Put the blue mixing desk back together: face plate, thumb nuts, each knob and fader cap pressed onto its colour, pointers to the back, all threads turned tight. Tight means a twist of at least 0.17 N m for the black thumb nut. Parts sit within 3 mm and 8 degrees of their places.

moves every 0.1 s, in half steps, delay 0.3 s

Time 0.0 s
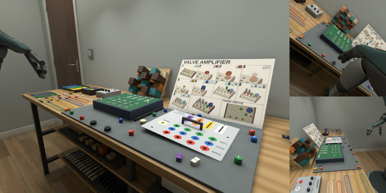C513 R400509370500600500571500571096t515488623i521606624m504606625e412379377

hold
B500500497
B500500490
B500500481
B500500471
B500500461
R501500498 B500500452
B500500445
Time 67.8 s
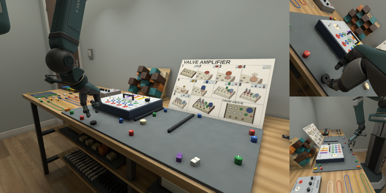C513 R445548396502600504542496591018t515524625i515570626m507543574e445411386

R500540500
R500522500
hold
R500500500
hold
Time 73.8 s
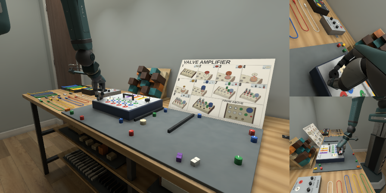C513 R438545448501600503522497597017t514524624i516568625m507544564e429409391

R500494500m499499505
R500488500
R500484500m500500502
R501484498
R501490498
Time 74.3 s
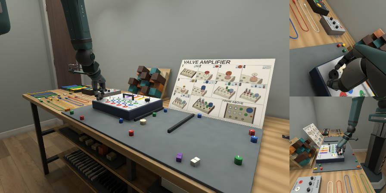C513 R438544448501600503522497597018t515524625i516570625m506544572e429409391

R500494500
hold
hold
hold
Rt500499500i499501501m500500501
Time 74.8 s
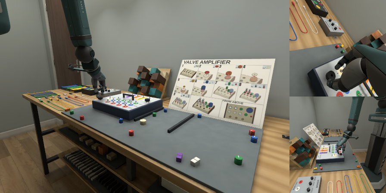C513 R438541448501600503522497597018t515524625i516570625m506543574e429406390

Rt500492501i500510502m500501510
Rt500479502i502522502m498514535
Rt500469499i503529498m498537547
Rt500471497i502526497m497558540
Ri504516497m500546519
Rm501531504
Ri503502500m501513499
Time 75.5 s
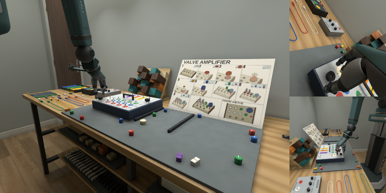C513 R438541448501600503522497597063t515501626i517595627m504563616e429406390

hold
hold
R500490500501498498500t500511501i500488501m500489499
R501480498498494496500m500488500
R504480498490480485500t500515501i500487500m500488500
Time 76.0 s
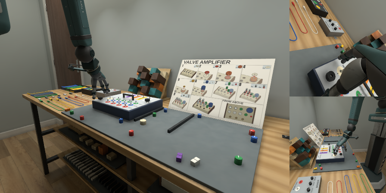C513 R438541448501600503522497597096t515488623i521606624m504605626e429406390

R506484497483462474500t500512500i500489500m500487500
R507488495473440463500t500506500i500499500m500497500
R510488494468424456500t500514500i500490500m500494500
R512488495466414455500t500505500i500495500m500496500
R513490498467410457500i500495500
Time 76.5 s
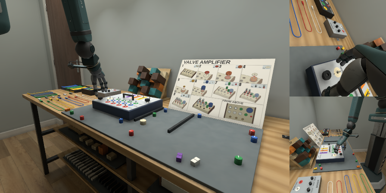C513 R439537447511599498507501600073t515503624i521591625m504592625e428402388

R512490503468406460500t500504500i500496500m500498500
R509492505467404465500t501523496i500485498m500493499
R508492507469404470500t500499500i500499500m500499500
R507494509471404474500i500504500m500499500
R503496511472402477500
